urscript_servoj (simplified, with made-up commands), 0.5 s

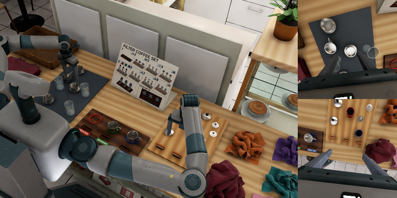R joints 106 86 -88 116 -81 105 -148, 428 -522 236, 0 0 -100, 0 -100 0, 128. L joints 98 50 -104 99 94 -81 44, 617 315 116, 0 -1 -100, -8 -100 1, 77. Torso joints 651. Base. Camera -382 -718 1381, 61 29 -73, 46 -89 3
right: servoj([1.8442, 1.4947, -1.5420, 2.0273, -1.4146, 1.8303, -2.5877])
right: rq_move(0)
left: servoj([1.7148, 0.8693, -1.8107, 1.7333, 1.6446, -1.4218, 0.7688])
left: rq_move(101)
set_torso([0.651])
set_base([0.000, 0.000, 0.0000])

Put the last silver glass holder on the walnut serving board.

right: servoj([1.8463, 1.4941, -1.5405, 2.0261, -1.4129, 1.8336, -2.5876])
left: servoj([1.6664, 0.9182, -1.8266, 1.5428, 1.6295, -1.3855, 0.7868])
set_torso([0.650])
set_base([0.000, 0.000, 0.0001])
